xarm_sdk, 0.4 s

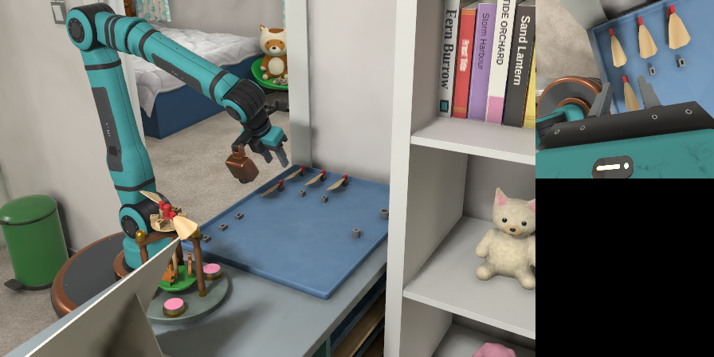R 505 75 885, 7 48 -87, 99 -14 0, 45. Camera 1266 -1148 1494, -49 76 -42, 85 52 -6
arm.set_servo_cartesian([504.9, 75.1, 884.6, -179.9, -29.0, 81.8])
arm.set_gripper_position(346)

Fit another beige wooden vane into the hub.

arm.set_servo_cartesian([503.0, 94.7, 852.2, -180.0, -29.5, 86.4])
